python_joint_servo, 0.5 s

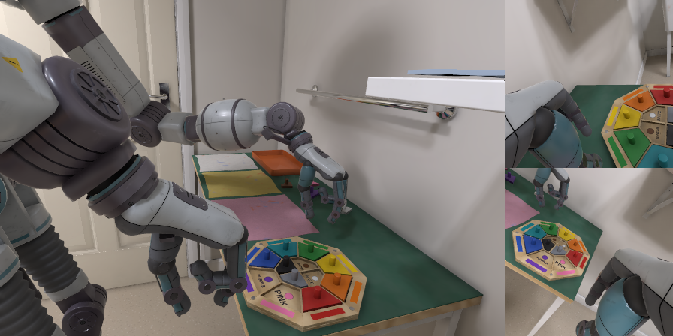R joints -31 82 -11 140 3 -52 81, 331 -342 861, -1 1 -100, 100 -1 -1, 14, tips 22 33 153, 23 82 155, 9 54 93. L joints 37 16 -42 90 44 -60 -7, 643 -99 817, -6 -18 -98, -66 74 -9, 18, tips 21 -31 153, 23 -85 155, 9 -54 93. Torso joints 558. Base. Camera 302 -633 1128, 28 91 -31, 96 -29 3
right.servo_j([-0.536, 1.432, -0.191, 2.443, 0.057, -0.904, 1.416])
right.gripper.move(0.014)
right.move_thumb(0.022, 0.033, 0.153)
right.move_index(0.023, 0.082, 0.155)
right.move_middle(0.009, 0.054, 0.093)
left.servo_j([0.646, 0.273, -0.738, 1.571, 0.775, -1.039, -0.119])
left.gripper.move(0.018)
left.move_thumb(0.021, -0.031, 0.153)
left.move_index(0.023, -0.085, 0.155)
left.move_middle(0.009, -0.054, 0.093)
torso.move(0.558)
base.move(0.000, 0.000, 0.000)

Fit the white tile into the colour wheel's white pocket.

right.servo_j([-0.534, 1.431, -0.192, 2.443, 0.058, -0.904, 1.414])
left.servo_j([0.579, 0.240, -0.642, 1.600, 0.503, -1.044, 0.203])
left.move_thumb(0.022, -0.031, 0.153)
left.move_index(0.022, -0.085, 0.155)
left.move_middle(0.009, -0.054, 0.092)
